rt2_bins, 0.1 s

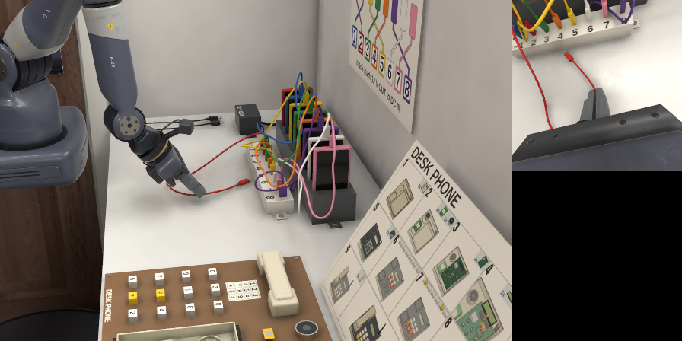R 408 -152 828, 62 9 -78, 14 -99 0, 2. Base. Camera 312 -1496 1535, 14 88 -44, 99 -17 -1

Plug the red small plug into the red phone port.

0 119 124 127 129 129 114 254 128 128 128
